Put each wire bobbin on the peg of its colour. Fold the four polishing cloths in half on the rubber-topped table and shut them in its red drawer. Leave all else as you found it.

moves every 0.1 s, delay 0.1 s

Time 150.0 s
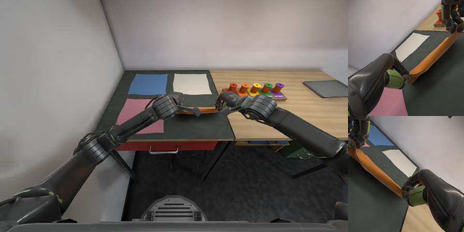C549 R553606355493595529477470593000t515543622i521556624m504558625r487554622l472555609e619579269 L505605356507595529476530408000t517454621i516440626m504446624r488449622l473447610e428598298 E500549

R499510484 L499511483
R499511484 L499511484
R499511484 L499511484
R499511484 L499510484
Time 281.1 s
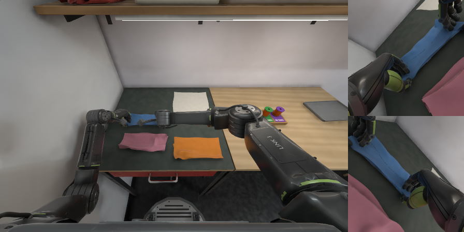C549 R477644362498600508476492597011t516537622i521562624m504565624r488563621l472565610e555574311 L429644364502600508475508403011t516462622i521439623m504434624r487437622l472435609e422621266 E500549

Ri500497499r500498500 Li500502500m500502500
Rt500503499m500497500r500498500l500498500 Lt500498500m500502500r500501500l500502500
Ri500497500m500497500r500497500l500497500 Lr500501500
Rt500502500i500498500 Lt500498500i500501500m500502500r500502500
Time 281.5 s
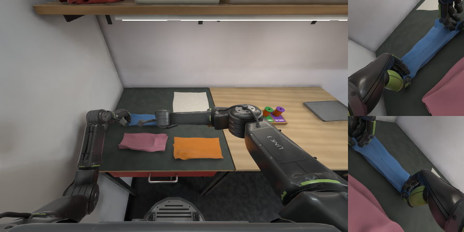C549 R477644361498600508476491597003t516542621i521559623m504562624r488561621l472562610e555574311 L429644363502600508475508403004t517458621i521441623m504437624r487439622l472437609e422621265 E500549

Rt500502500 Lt500497500i500502500m500502500r500502500l501501500
Rt500503499i500497499m500497499r500499500 Lm500502500l501501500
Rt500504499m500497499r500498500l501498500 Li500502500m500503500r500502500l500502500
Lt500496499i500503500r500502500l500502500
Ri499497499 Lm500503500r500502500l500502500
Rm500498500 Li500504499m500503499r500502500l500502500
Ri500496499 Lt500496499r500502500l500502500
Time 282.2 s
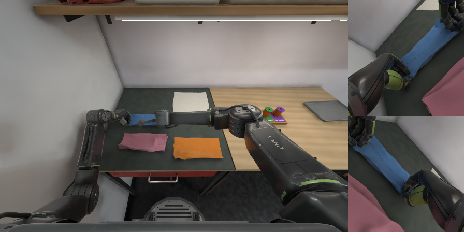C549 R477644361498600508476492597000t516544621i521558624m504559624r488557621l473558610e555574311 L429643363502600508475508403000t517457621i521442624m504440624r488443622l472441609e422621265 E500549

Ri500496499m500498500r500499500 Lt500495499i500504499m500502500
Rt500504499l500499500 Lm500502500
Ri500496499 Lt500495498i499505499r500501500l500501500
Rm500498500r500499500 Lt500494498m500503500r500502500l500502500
Ri500495499l500499500 Lm500503499
Li500506498
R501499499t500505498m500498499r500499500 Lt500493498r500501500l500501500
R501498499i499495498m500497499l500499500 L501498499
R501496499 L501495499
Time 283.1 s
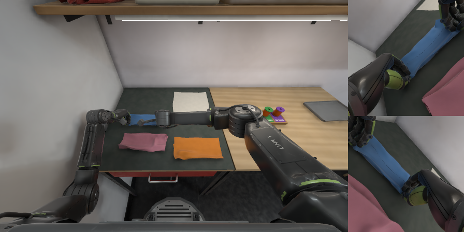C549 R477644361498600508476491597000t516544622i521558624m504558625r488555621l473557610e555574311 L429643363502600508475508403000t516456622i521443625m504443624r488446622l472444609e422621265 E500549

R502493499 L501494500t500493497m500503499r500501500l500501500
R501492499i500495499 L501492500
R501492499 L501491499i500505499
R500492499 L501492499
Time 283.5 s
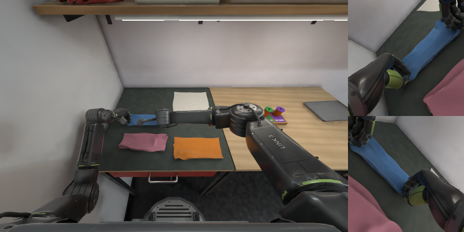C549 R478643361498600508476492597000t516544621i520557624m504556624r488554621l473556610e556573311 L429642363502600508475508403000t515454622i521445624m504444624r488447622l472445609e421621266 E500549

R501492499t501506498i500495498r500499500l500499500 L501493499
R501493499 L501493499
R501495499 L501494499i499505498r500501500l500501500
R500497499
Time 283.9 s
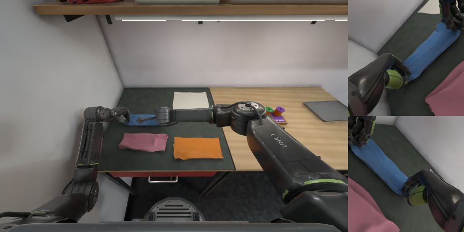C549 R478640361498600508476492597000t516545621i521557625m504555624r488554621l473556610e556572312 L429639363502600508475508403000t515454621i522445625m504445624r488447622l472445609e421620267 E500549

L500498499
R501498499
hold
hold
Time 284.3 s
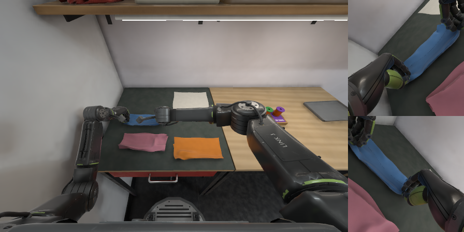C549 R477639361498600508476492597000t516545621i521557624m504555624r488553621l473555610e556571312 L429638363502600508475508403000t515454621i521445625m504445624r488448622l472446609e421620267 E500549

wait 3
R500499499
hold
hold
L501498499
R501498500 L501497499
R501497501 L501496500
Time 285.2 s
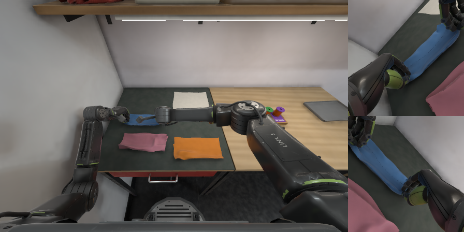C549 R477639361498600508476492597000t516545621i521557624m504555624r488553621l473555610e556571312 L429638363502600508475508403000t515454621i521445625m504445624r488448622l472446609e421620267 E500549

R501493502501500501500 L501493502501500500500
R501490503502500501500 L501490503502500500500
R502488505502500500500 L501487504502500500500e503498507
R501487505502500500500 L501487504502500499500
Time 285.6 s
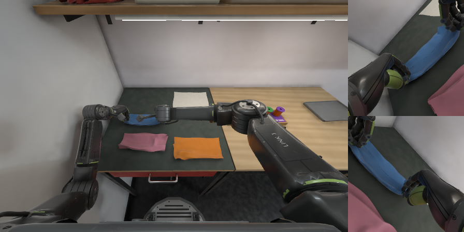C549 R477637362497600509476490597000t516545621i521557624m504555624r488553621l473555610e556570312 L429636364502600509475509404000t515454621i521445625m504445624r488448622l472446609e421620268 E500549

R501486505i499495499 L501487505
R501486505502500501500 L501486505502500500500
R501487506 L501486504502500500500
R501487505502500500500m500498500r500499500 L501487504502500500500
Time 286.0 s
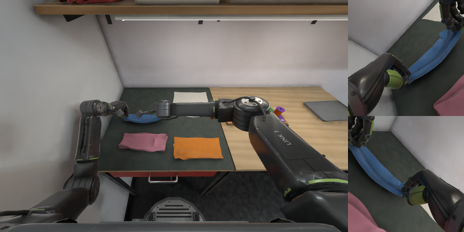C549 R477631365497599512476488596000t516546621i521555624m504556624r488553621l473555610e557567313 L429630367503599512475512404000t515454621i521445625m504445624r488448622l472446609e421618271 E500549

R501486505502500500500l500499500 L501486505502500500500
R501486506502500501500i500496498 L501486505
R502485507t500505498 L501486506501500499500
R502485507501500500500 L501485507502500499500
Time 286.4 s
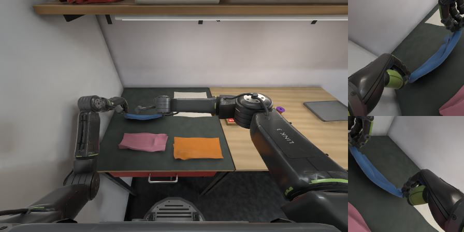C549 R477626368496599515476485596000t516546621i520555624m504555625r488553621l473554610e557565313 L429625369503599514475514404000t515454621i521445625m504445624r488448622l472446609e421616274 E500549

R501485508501500500500i500496499 L501484507
R501484508501500501500 L501484507501500500500
R501484507502500501500 L500484507501500500500t500504503i500503501m500502502r500505500l500504500
R501484507 L500484507502500500500r500501500l500502500
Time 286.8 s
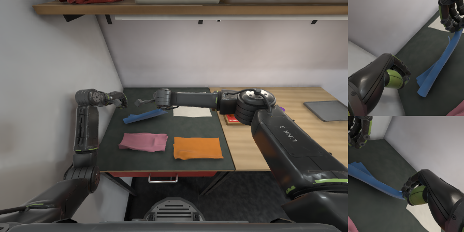C549 R477619372496599516477483596000t516546621i521555624m504555625r488553621l473554609e557561314 L429618373504599516476516404000t515454621i521445625m504445624r488448622l472446609e421613278 E500549

R501484508501500500500m500498499 L501484507i500504500m500503501l501500500
R501484508501500500500 L501484507501500500500t501500500m500501500
R501485507 L501484507501500500500t501493498i499506498m500502499
R501490504501500501500 L501490503t502487495i499509497m501503498
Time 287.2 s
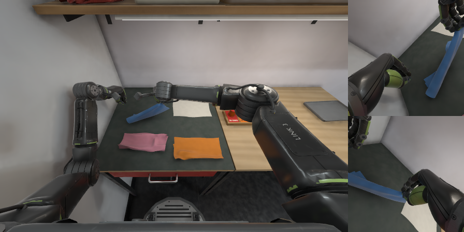C549 R478613376496598518477482595000t516546621i521555624m504555624r488553621l473554609e556558314 L429612377504598518475518405000t514458624i521447626m504448625r488450622l473447609e420610283 E500549

L501496500t501492497i499506498m500502499
Lt501498500i500504499m500501500
hold
Lt501498499i500503499
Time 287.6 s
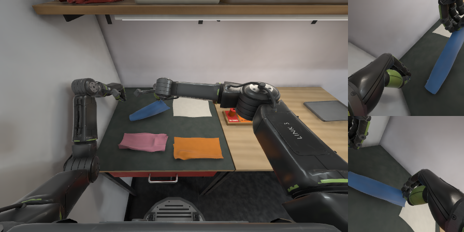C549 R477611378495598519477481595000t516546621i521555625m504555624r488553621l473554609e556557314 L429610378504598518475519405000t514456624i521447626m504448625r488449622l473447609e420609284 E500549

Li500504499
hold
R501498499
hold
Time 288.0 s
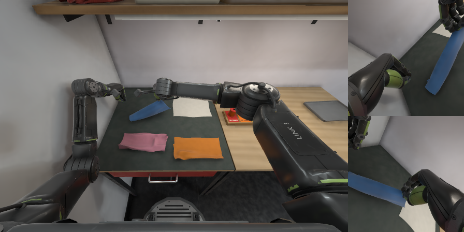C549 R478611378495598519477481595000t516546621i521555625m504555624r488553621l473554609e556557314 L429610378504598518475519405000t514457624i521448626m504448625r488449622l473447609e420609284 E500549

hold
hold
L501498499
hold
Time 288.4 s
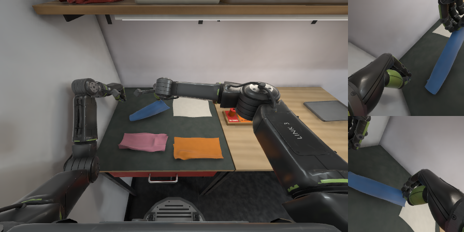C549 R478611378495598519477481595000t516546621i521555625m504555624r488553621l473554609e556557314 L429610378504598518475519405000t514458624i521449626m504449625r488449622l473447609e420609284 E500549

hold
hold
hold
hold
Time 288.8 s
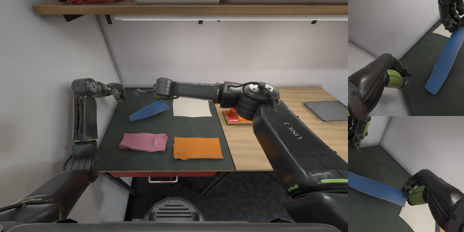C549 R477611378495598519477481595000t516546621i521555625m504555624r488553621l473554609e556557314 L429610378504598518475519405000t514458624i521449626m504449625r488449622l473447609e420609284 E500549

hold
L501499499
L502501499499500500500i500502499
L504504499497500501500t501499500i500500499m500499500r500498500l500498500
L505506500495500502500t501504500i500496500m500496500r500495500l499495500
L505508501495500502500t501509500i500491501m500492500r500493500l499491500
L506509501495500501500t501505500i500492500m500495500l500495500
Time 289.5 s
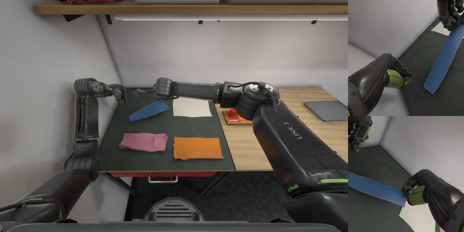C549 R477611378495598519477481595000t516546621i521555625m504555624r488553621l473554609e556557314 L430612378503599514475514404000t514460624i521450625m504448625r488447622l473445609e421608285 E500549

L506509500494500501500t500508500i500487500m500492500r500491500l500492500
L506509500494500502500t500504500i500492499m500496500r500495500l500496500
L507509501494500502500t500507500i500491499m500493500r500492500l500493500
L507509500494500501500
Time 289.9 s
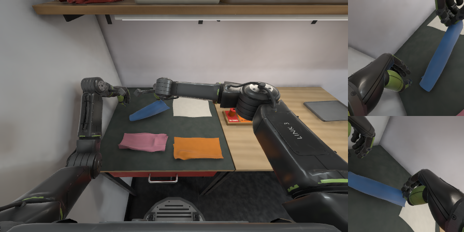C549 R477611378495598519477481595000t516546621i521555625m504555624r488553621l473554609e556557314 L432617378501600505475505403014t514468624i521439626m504439625r488438622l472436609e422606288 E500549

L506509500494500501500t501506501i500494500m500494501r500494500l500494500
L505509501494500502500t501505500i500495500m500494500r500495500l500495500
L506509501494500502500t500506500i500494500m500494500r500495500l500494500
L506510500495500502500r500496500
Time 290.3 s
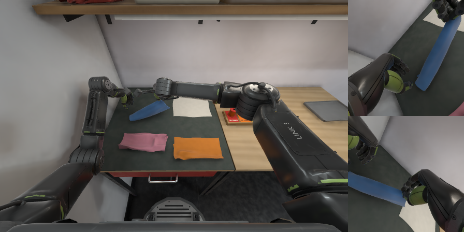C549 R477611378495598519477481595000t516546621i521555625m504555624r488553621l473554609e556557314 L434621379499600495475495403027t515474624i521432625m504432625r487432622l472430609e424604290 E500549

L506510500495500502500t500505500i500495500m500495500r500495500l500495500
L506510500494500501500t500504500r500496500
L505510500494500501500
L504510499495500502500i500499500l500498500
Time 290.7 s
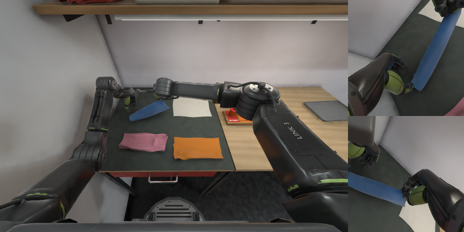C549 R477610378495598519477481595000t516546621i521555625m504555624r488553621l473554609e556557314 L437627379496599486475486404038t515480624i521426625m504426625r487426622l472424609e426602293 E500549

L503510498495500502500i500499500
L503510498495500501500t500501500m500499500r500499500
L503510499495500501500
L503509498496500501500
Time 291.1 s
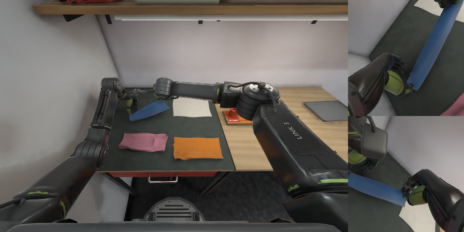C549 R477611378495598519477481595000t516546621i521555625m504555624r488553621l473554609e556557314 L438632379494597478476477406041t515481624i521425625m504425625r487425622l472422609e428601295 E500549

L503508497497500501500
L502507497498500501500
L501506497
L501505497
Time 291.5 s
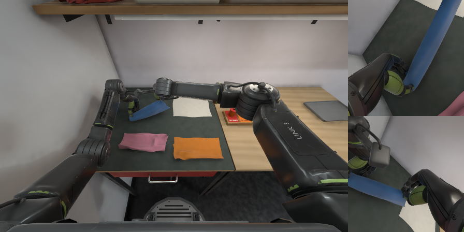C549 R477611378495598519477481595000t516546621i521555625m504555624r488553621l473554609e556557314 L438636378493596472476472407042t515481624i521425625m504425625r487424622l472422609e429600296 E500549

L501505497499500500500
L502504497
L502502498
hold
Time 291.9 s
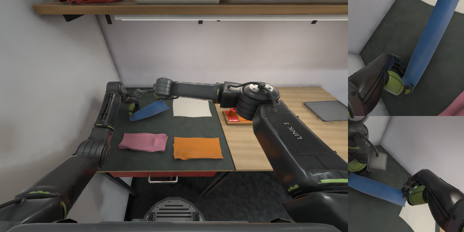C549 R477610378495598519477481595000t516546621i521555625m504555624r488553621l473554609e556557314 L439639377493596471476471408042t515481624i521425625m504425625r487424622l472422609e429601295 E500549

hold
hold
L501500497
L501501496
L500501497
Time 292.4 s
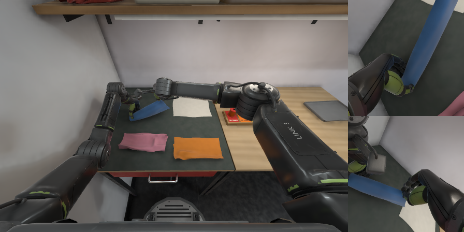C549 R477611378495598519477481595000t516546621i521555625m504555624r488553621l473554609e556557314 L439639377493596471476471408042t515481624i521425625m504425625r487424622l472422609e429601295 E500549

L500499498
hold
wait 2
Lt500495500i500505500m500505500r500505500l500506500
hold
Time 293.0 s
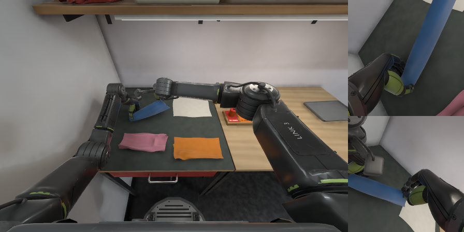C549 R477611378495598519477481595000t516546621i521555625m504555624r488553621l473554609e556557314 L439640376493596471476471408042t515481624i521425625m504425625r487424622l472422609e429602294 E500549

Lm500505500r500505500
Lt500497500m500501500r500506500l501505500
Lt501492498i500504499m500502499r500505500
Lt501487497i500507499m500503499r500504500l500504500
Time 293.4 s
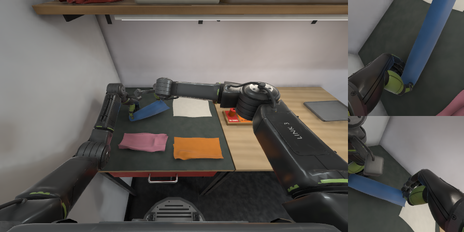C549 R477611378495598519477481595000t516546621i521555625m504555624r488553621l473554609e556557314 L439640376493596471476471408032t515477624i521430625m504430625r487430622l472429609e429602294 E500549

Lt501487497m500504499r500503500
Li500505499l500502500
Lt500495499i500504499m500503500r500503500l500503500
Lt500497500m500503500r500503500l500503500
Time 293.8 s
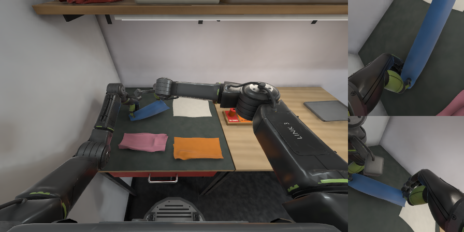C549 R477611378495598519477481595000t516546621i521555625m504555624r488553621l473554609e556557314 L439640376493596471476471408014t516463621i521437624m504433624r487435622l472433609e429602294 E500549

Lt500497500i500503500r500503500l500503500
Lt500497500m500503500r500503500l500503500
Lt500497500i499503500m500503500r500503500l500503500
Lt500497499i499503499l500503500
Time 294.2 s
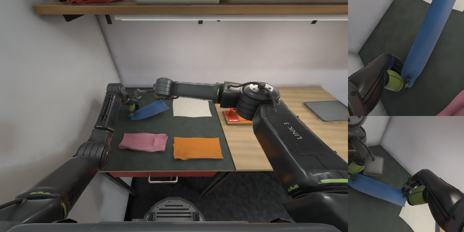C549 R477611378495598519477481595000t516546621i521555625m504555624r488553621l473554609e556557314 L439640376493596471476471408007t516460621i521440624m504437624r487439622l472437609e429602294 E500549

Lt500496499i500504499m500503500r500503500l500503500
hold
Li500503500r500502500
Lt500497500i500503500m500502500r500502500l500501500
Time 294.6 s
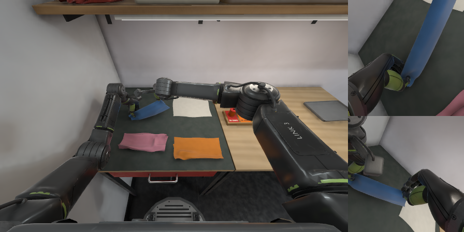C549 R477611378495598519477481595000t516546621i521555625m504555624r488553621l473554609e556557314 L439640376493596471476471408002t516458621i521442624m504440624r487442622l472440609e429602294 E500549

Lt500497499i500504499l500502500
Lt500496499i500504499m500502500r500502500
Lt500495499i500505499m500502500r500502500l501502500
L501498499
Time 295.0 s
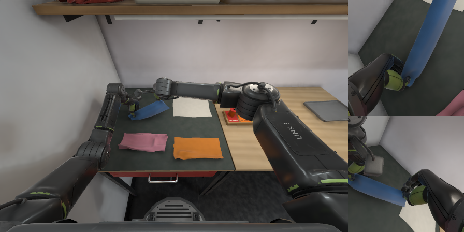C549 R477611378495598519477481595000t516546621i521555625m504555624r488553621l473554609e556557314 L439640376493596471476471408001t516458621i521442624m504441625r487444622l472442609e429602294 E500549

L501496499501500500500m501502499l500502500
L500493499502500500500t501494498i499506498m501503499r500502500l500502500e495499499
L500491498503500500500
L499490498504500499500t500493498m500503499
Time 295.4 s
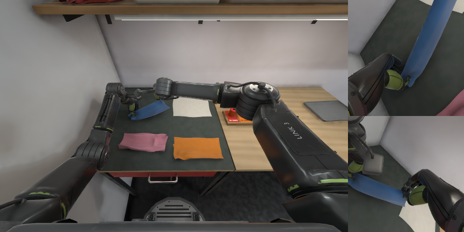C549 R477611378495598519477481595000t516546621i521555625m504555624r488553621l473554609e556557314 L438639376493596473476472407000t516458622i521442625m504442625r487445622l472444609e428602294 E500549

L500489498504500499500i500507498
L500489499504500499500
L500490500503500499500m500503499r500501500l500501500
L500493499i499508498m500504499
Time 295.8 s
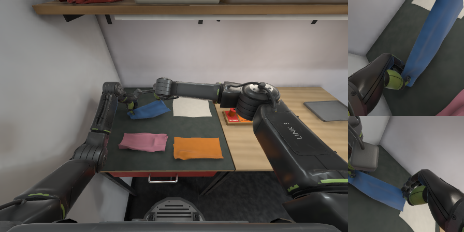C549 R477610378495598519477481595000t516546621i521555625m504555624r488553621l473554609e556557314 L438634376495598479475479405000t516457622i521442625m504443625r487447622l473445609e426603292 E500549

L500495499501500500500t500492497
Lr500501500l500501500
Li500508497m500504499r500501500l500501500
Lt501491497
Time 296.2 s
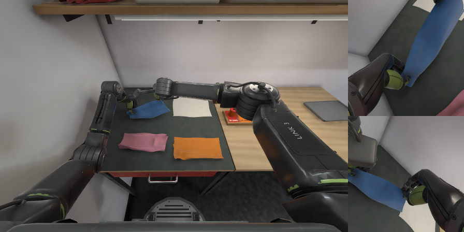C549 R477610378495598519477481595000t516546621i521555625m504555624r488553621l473554609e556557314 L438633377495598481475480405000t516458623i521443626m504444625r487448622l472446609e426603292 E500549

Ll500501500
Li499508497r500501500
hold
hold
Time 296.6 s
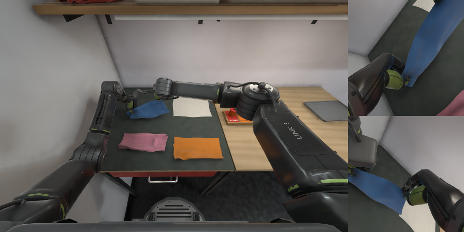C549 R477610378495598519477481595000t515547621i521555625m504555625r488553621l473554609e556557314 L438633377495598480475480405000t516458623i521443625m504444625r487449622l472447609e426603292 E500549

hold
hold
hold
hold
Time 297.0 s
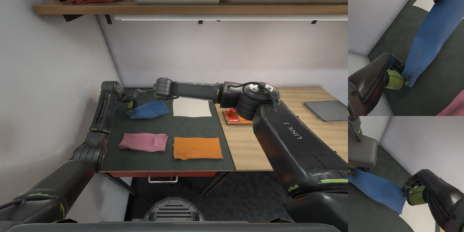C549 R477610378495598519477481595000t515547621i521555625m504555625r488553621l473554609e556557314 L438633377495598480475480405000t516458623i521443625m504444625r487449622l472447609e426603292 E500549

hold
hold
hold
hold
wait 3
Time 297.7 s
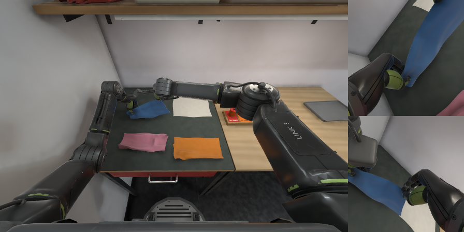C549 R477610378495598519477481595000t515547621i521555625m504555625r488553621l473554609e556557314 L438633377495598480475480405000t516458623i521443625m504444625r487449622l472447609e426603292 E500549

hold
hold
hold
hold
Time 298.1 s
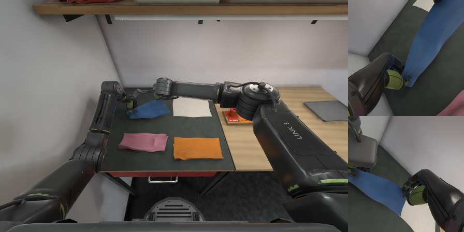C549 R477610378495598519477481595000t515547621i521555625m504555625r488553621l473554609e556557314 L438633377495598480475480405000t516458623i521443625m504444625r487449622l472447609e426603292 E500549

hold
Rt501504499
hold
Rr500499500
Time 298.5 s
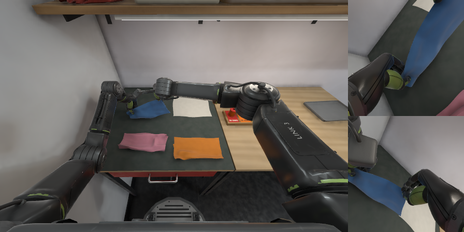C549 R477610378495598519477481595000t515547621i521555625m504555625r488553621l473554609e556557314 L438633377495598480475480405000t516458623i521443625m504444625r487449622l472447609e426603292 E500549

Ri499494498m501497499
Rl500499500
Rt501505498
hold
